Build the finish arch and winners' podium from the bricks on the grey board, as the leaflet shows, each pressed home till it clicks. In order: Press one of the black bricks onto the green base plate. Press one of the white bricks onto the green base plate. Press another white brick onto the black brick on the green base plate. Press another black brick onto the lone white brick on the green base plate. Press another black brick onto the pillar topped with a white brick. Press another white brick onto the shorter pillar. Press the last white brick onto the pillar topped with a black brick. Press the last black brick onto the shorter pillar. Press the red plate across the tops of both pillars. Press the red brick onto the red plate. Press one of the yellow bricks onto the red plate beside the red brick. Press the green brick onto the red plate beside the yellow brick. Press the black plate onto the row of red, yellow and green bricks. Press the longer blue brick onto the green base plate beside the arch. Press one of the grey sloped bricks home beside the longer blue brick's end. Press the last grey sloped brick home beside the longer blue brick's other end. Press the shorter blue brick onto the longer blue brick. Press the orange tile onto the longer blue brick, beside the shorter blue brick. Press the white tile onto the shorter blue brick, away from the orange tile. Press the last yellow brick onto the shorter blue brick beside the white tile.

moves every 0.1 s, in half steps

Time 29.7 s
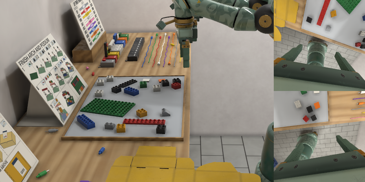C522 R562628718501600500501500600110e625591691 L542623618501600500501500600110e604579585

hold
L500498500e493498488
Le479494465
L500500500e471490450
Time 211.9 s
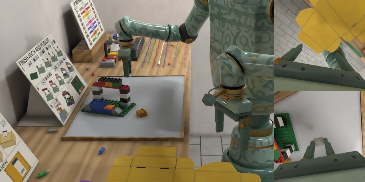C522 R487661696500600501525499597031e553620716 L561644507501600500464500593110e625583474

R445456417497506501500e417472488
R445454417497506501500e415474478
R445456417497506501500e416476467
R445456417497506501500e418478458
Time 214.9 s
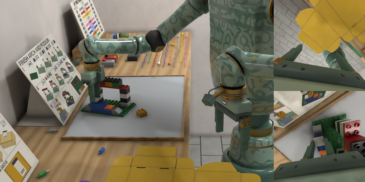C522 R455668647501600500541499591031e518618681 L561644507501600500464500593110e625583474

R501508503
R502510501
R502514501
R502518501
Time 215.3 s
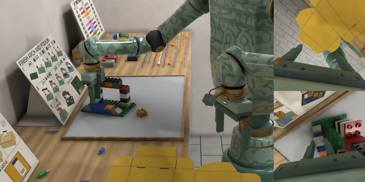C522 R455669647500600500541500591031e518618681 L562644507501600500464500593110e625583474

R502518501
R502516501
hold
hold
R502508501
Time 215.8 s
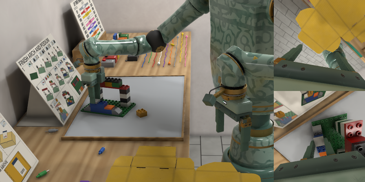C522 R455669647500600500541500591031e518619681 L562644507501600500464500593110e625583474

R502502501501500498517
R502500501
hold
hold
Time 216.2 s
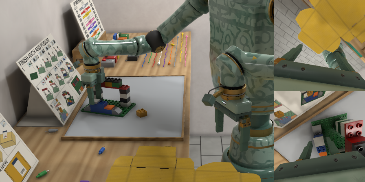C522 R455669647501600501541499591048e518619681 L561644507501600500464500593110e625583474

R503496499500498500500
R518488495500492500500
R538482490500482500500
R565482481499466502500
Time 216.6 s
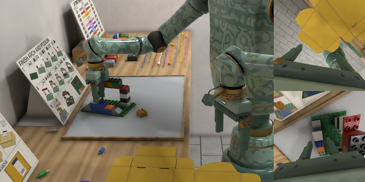C522 R461667646500600501531499595048e520620683 L561644507501600500464500593110e625583474

R587486472500450500500
R598490468500444500500
R601494467500442500500
R601496467501442498500e533514523
